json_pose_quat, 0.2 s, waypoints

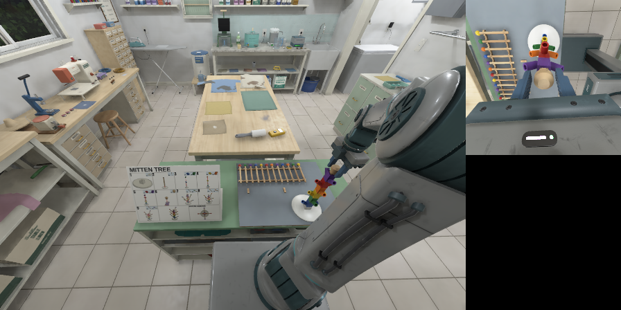R 372 -244 1139, 0 1 -100, -100 -8 0, 42. Base. Camera 4 149 1604, 69 -1 -72, -1 -100 0
{"arm": {"position": [0.372, -0.244, 1.139], "rotation": [0.004, -0.736, 0.677, 0.001], "gripper": 0.042}, "base": [0.000, 0.000, 0.000]}

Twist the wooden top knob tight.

{"arm": {"rotation": [0.001, -0.837, 0.547, -0.001], "gripper": 0.023}}
